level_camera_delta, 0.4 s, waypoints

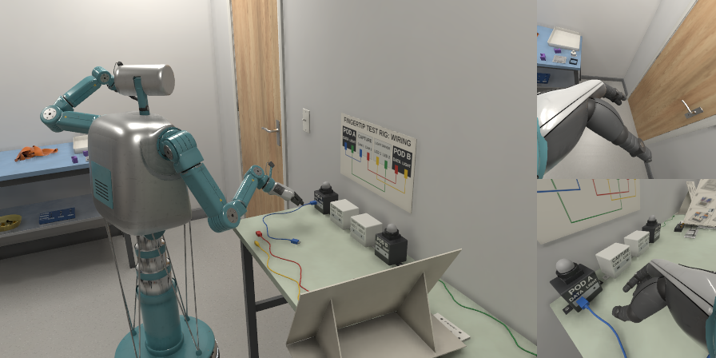R 88 766 1778, 51 69 51, 65 8 -76, 21, tips 14 22 125, 15 72 126, 7 44 74. L -628 365 2203, 84 52 13, 34 -33 -88, 96, tips 15 12 123, 21 -106 124, 4 -106 125. Base. Camera 849, -2 35 94, 100 4 0

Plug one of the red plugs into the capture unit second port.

R455503437508451494499t500500500i500500500m500500500 L500500500500500500500 B500500500
